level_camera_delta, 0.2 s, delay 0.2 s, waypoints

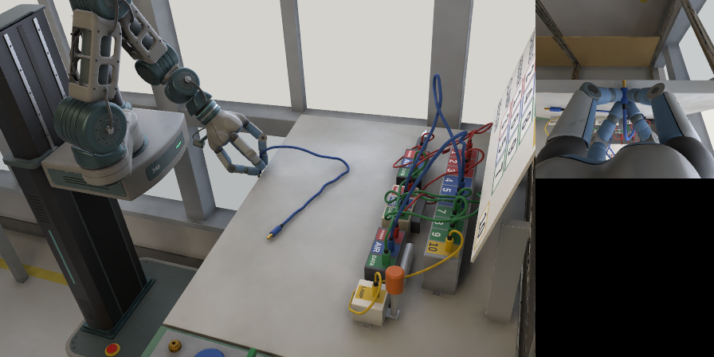R -112 753 1092, 60 76 -25, 76 -46 45, 10, tips 0 -18 156, 17 0 157, 0 11 154, -11 0 154. Base. Camera 1634, -7 59 81, 99 12 0

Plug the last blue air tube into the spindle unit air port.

R521461491499500497490t500519489i471500481m500476484r522500485 B500500500
